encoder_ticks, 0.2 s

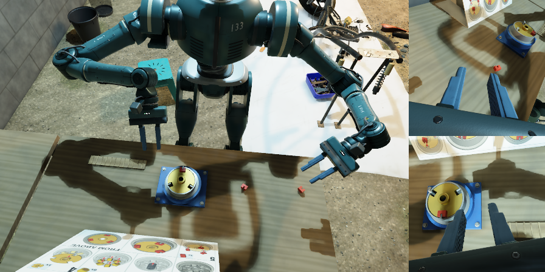R joints 65 58 -67 136 -136 82 65, 450 -174 1010, 66 12 -74, 17 -98 -1, 32. L joints 20 58 -5 95 -73 71 -50, 500 311 1009, 42 -76 -50, -86 -51 6, 32. Torso joints 405. Base. Camera 858 13 1703, -55 -3 -83, -9 100 2
2793,2703,1285,3599,505,2977,2787,32,2272,2704,1991,3134,1222,2852,1479,32,405,0,0,2048

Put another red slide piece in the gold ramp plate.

2777,2874,1293,3625,563,2819,2692,32,2212,2738,1972,3158,1138,2805,1503,32,404,0,0,2048
